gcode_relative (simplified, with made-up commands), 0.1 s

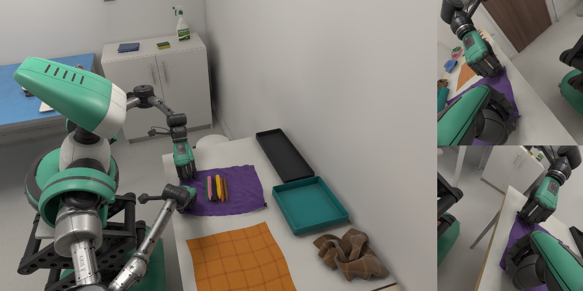R 375 -141 13, 0 0 -100, 21 98 0, 0, tips 16 50 117, 20 58 123, 4 60 122, -12 62 121, -28 64 109. L 401 33 14, 1 0 -100, 4 100 0, 0, tips 16 -46 119, 20 -59 123, 4 -61 123, -12 -62 122, -28 -64 109. Base. Camera 391 -791 802, 15 77 -63, 97 -24 -5

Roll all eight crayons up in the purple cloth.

T1 G91 G1 X0.4 Y0.6 Z0.1
T1 M100 (thumb) -0.2 1.1 0.1
T2 G91 G1 X-0.4 Y-0.9 Z-0.2
T2 M100 (little) 0.0 1.0 0.0
